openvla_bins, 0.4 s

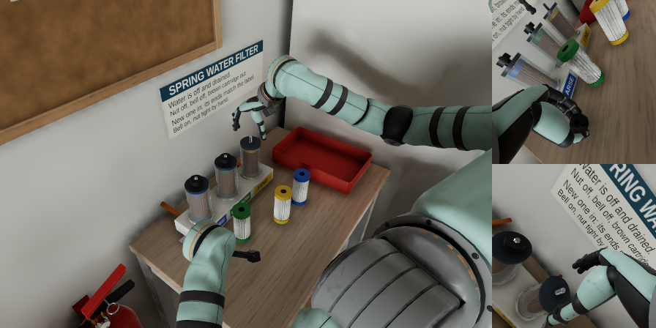R 9 -88 864, 2 77 64, -82 -35 45, 76, tips 13 -5 105, 18 83 106, 3 84 105. L -63 212 733, 1 77 64, 18 62 -76, 21, tips 13 -23 104, 19 -56 105, 4 -58 104. Base. Camera 670, -1 -77 -64

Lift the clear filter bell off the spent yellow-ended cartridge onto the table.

129 159 155 128 128 128 157 128 139 128 128 117 128 128 116 128 128 128 128 128 128 128 19 128 128 128 128 128 128 128 128 128 128 128 128
